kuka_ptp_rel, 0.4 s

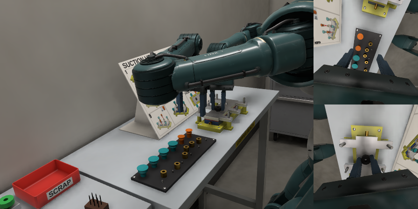R joints 78 25 -92 114 -103 88 -16, 354 -43 63, 0 0 -100, 96 27 0, 25. L joints 80 48 -82 126 85 -95 -12, 355 158 124, 1 0 -100, -100 -1 -1, 69. Torso joints 430. Base. Camera -67 893 468, 57 -75 -35, -81 -58 -8

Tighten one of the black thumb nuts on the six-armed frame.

R: PTP_REL {A1 -3.32, A2 0.06, A3 3.41, A4 0.03, A5 -1.89, A6 3.14, A7 44.61}
R: GRIP(0.3)
